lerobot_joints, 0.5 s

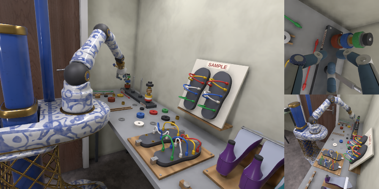R joints -51 46 -6 80 28 15 31, 529 535 153, 39 52 -76, 92 -22 32, 22, tips 0 -19 146, 16 9 146, -16 9 146. Torso joints 536. Base. Camera -50 -770 451, 50 82 -29, 86 -50 9
{"j1.pos": -51.1, "j2.pos": 45.8, "j3.pos": -5.9, "j4.pos": 80.3, "j5.pos": 28.3, "j6.pos": 15.4, "j7.pos": 30.7, "grip.pos": 15, "thumb_x.pos": 0.0, "thumb_y.pos": -19.0, "thumb_z.pos": 146.4, "index_x.pos": 16.4, "index_y.pos": 9.4, "index_z.pos": 146.3, "middle_x.pos": -16.3, "middle_y.pos": 8.9, "middle_z.pos": 146.2, "t1.pos": 536.1, "forward.pos": 0.0, "left.pos": 0.0, "turn_left.pos": 0.0}

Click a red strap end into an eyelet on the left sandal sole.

{"j1.pos": -48.0, "j2.pos": 57.4, "j3.pos": 0.2, "j4.pos": 76.2, "j5.pos": 28.8, "j6.pos": 6.4, "j7.pos": 27.6, "grip.pos": 15, "thumb_x.pos": 0.0, "thumb_y.pos": -18.3, "thumb_z.pos": 146.1, "index_x.pos": 16.7, "index_y.pos": 9.6, "index_z.pos": 146.3, "middle_x.pos": -17.1, "middle_y.pos": 9.3, "middle_z.pos": 146.8, "t1.pos": 536.1, "forward.pos": 0.0, "left.pos": 0.1, "turn_left.pos": 0.0}
